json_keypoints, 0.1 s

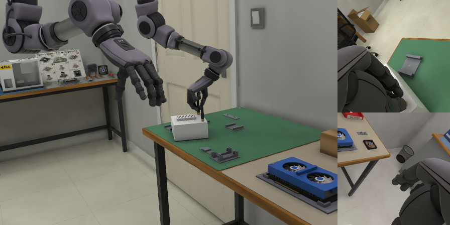R 401 -300 303, 0 0 -100, 100 0 0, 96, tips 15 -12 123, 26 105 124, 5 106 125, -16 106 122, -40 102 103. L 208 345 101, 1 0 -100, 90 43 0, 2, tips 18 -38 124, 21 -55 126, 5 -54 125, -12 -43 56, -28 -40 50. Base. Camera 885 -922 475, -53 81 -26, 85 53 -7
{"right": {"points": [400.5, -300.3, 423.3, 342.7, -300.4, 303.2, 458.7, -300.3, 303.3], "thumb": [15.0, -12.1, 123.1], "index": [25.9, 105.4, 124.4], "middle": [5.0, 106.3, 125.3], "ring": [-16.1, 106.2, 121.7], "little": [-39.7, 102.0, 103.2]}, "left": {"points": [206.9, 345.5, 221.2, 217.3, 349.8, 101.3, 197.7, 340.4, 101.2], "thumb": [18.1, -37.7, 124.0], "index": [21.1, -55.0, 125.5], "middle": [5.0, -54.0, 124.9], "ring": [-11.8, -43.2, 55.7], "little": [-27.8, -40.3, 50.4]}, "base": [0.0, 0.0, 0.000]}

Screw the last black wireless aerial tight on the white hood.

{"right": {"points": [400.0, -300.0, 422.9, 342.1, -300.0, 302.9, 458.1, -299.9, 303.0], "thumb": [15.0, -12.0, 123.1]}, "left": {"points": [206.8, 345.3, 222.3, 215.8, 349.2, 102.2, 197.0, 342.3, 102.3], "thumb": [8.7, -64.7, 111.0], "index": [20.1, -38.2, 118.2], "middle": [5.0, -39.9, 116.8], "ring": [-11.7, -43.3, 55.7], "little": [-27.8, -40.4, 50.3]}}
